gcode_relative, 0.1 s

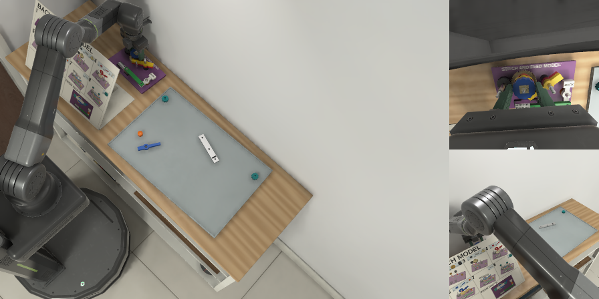R 699 203 914, 0 0 -100, -3 -100 0, 48. Base. Camera 96 -619 2376, 35 18 -92, 67 -73 11

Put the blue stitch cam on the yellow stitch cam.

G91 G1 X0.0 Y0.0 Z0.0 A0.0 B0.0 C0.0 S63.1
